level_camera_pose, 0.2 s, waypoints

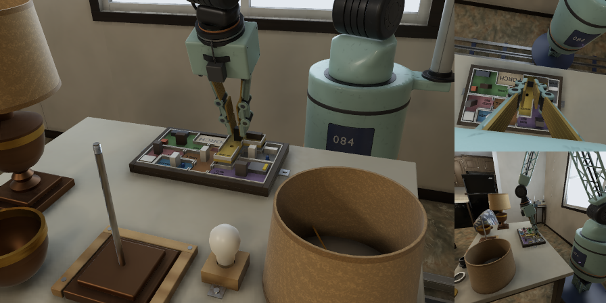R 9 411 842, 11 95 31, 94 0 -34, 16. Camera 492, -2 50 87, 100 3 0
R502603460511595531594500466016

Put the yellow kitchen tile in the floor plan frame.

R502605460511595530594500466000
